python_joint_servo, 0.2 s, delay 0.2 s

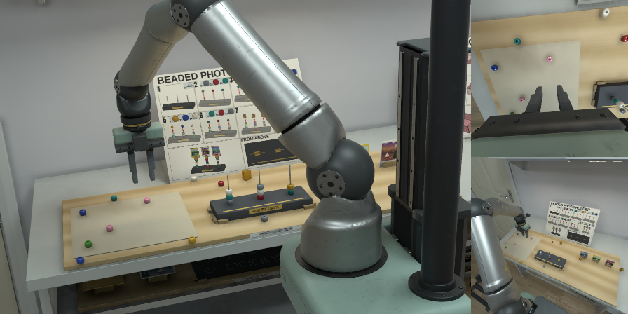R joints 38 37 -24 95 18 52 20, 356 -448 107, 0 0 -100, -100 -3 0, 28. Torso joints 492. Base. Camera 416 990 682, -18 -92 -36, -97 22 -6
arm.servo_j([0.657, 0.647, -0.418, 1.657, 0.314, 0.909, 0.342])
arm.gripper.move(0.028)
torso.move(0.492)
base.move(0.000, 0.000, 0.000)

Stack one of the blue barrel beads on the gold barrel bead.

arm.servo_j([0.626, 0.855, -0.388, 1.328, 0.343, 1.022, 0.466])
